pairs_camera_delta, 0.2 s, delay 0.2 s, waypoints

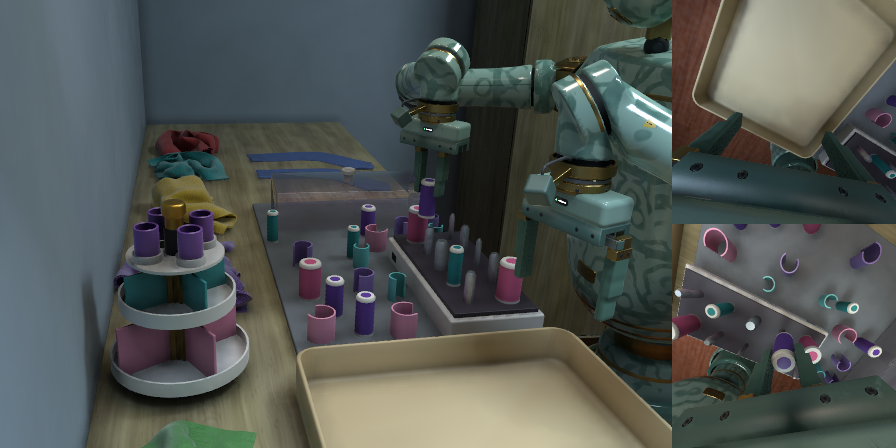R 164 -65 1194, -5 93 35, -78 -26 57, 29. L 259 72 778, -4 93 35, -50 -32 80, 110. Base. Camera 1331, 4 -93 -36

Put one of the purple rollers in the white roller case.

R: position x=+9 y=-1 z=+1 rotation rx=+0.3 ry=+0.8 rz=-0.8 grip=-7 | L: position x=+0 y=+0 z=+0 rotation rx=-0.2 ry=+0.4 rz=+0.2 | base forward=+1 left=+0 turn_left=+0.0
